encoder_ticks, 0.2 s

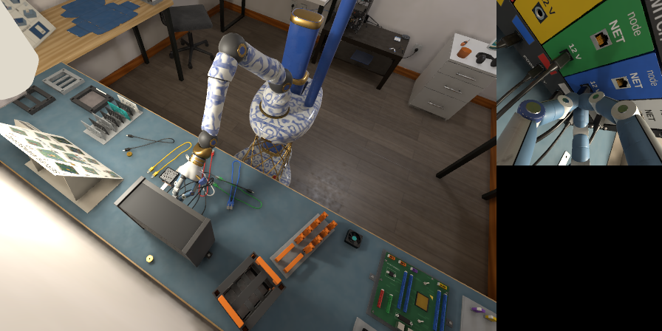R joints 35 44 27 105 6 -22 34, 719 -129 129, 84 -7 -53, 19 -88 43, 0, tips 0 -7 146, 5 3 145, -8 7 146. Torso joints 514. Base. Camera 937 221 953, -49 -18 -85, -45 89 7
2445,2544,2360,3240,2116,1801,2432,0,0,-7,146,5,3,145,-8,7,146,514,0,0,2048

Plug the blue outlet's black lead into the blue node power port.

2445,2542,2359,3244,2116,1801,2432,0,0,-5,144,3,2,143,-5,3,143,514,0,0,2048
